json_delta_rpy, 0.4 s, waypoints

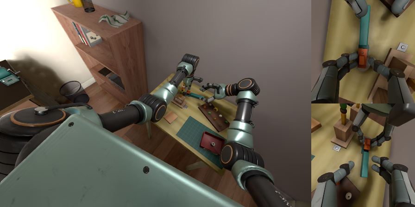R 642 -30 79, 14 67 -73, 93 16 33, 40, tips 0 -29 146, 12 28 146, -12 28 147. L 660 70 46, 12 -12 -99, -99 -4 -11, 24, tips 0 21 145, 12 -21 146, -12 -20 146. Base. Camera 118 32 631, 49 25 -83, 45 -89 0

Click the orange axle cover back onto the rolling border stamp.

{"right": {"position": {"x": 0.2, "y": -0.2, "z": -0.3}, "thumb": {"thumb_x": 0.0, "thumb_y": -0.1, "thumb_z": 0.0}, "index": {"index_x": 0.0, "index_y": 0.1, "index_z": -0.1}, "middle": {"middle_x": 0.0, "middle_y": 0.1, "middle_z": -0.1}}, "left": {"position": {"x": 9.4, "y": 17.1, "z": 54.8}, "rotation": {"roll": -1.7, "pitch": 0.0, "yaw": 0.0}, "grip": 0.39, "thumb": {"thumb_x": 0.0, "thumb_y": 12.9, "thumb_z": 0.0}, "index": {"index_x": 0.0, "index_y": -12.3, "index_z": 0.0}, "middle": {"middle_x": 0.0, "middle_y": -12.9, "middle_z": 0.0}}, "base": {"forward": 0.0, "left": 0.2, "turn_left": 0.0}}
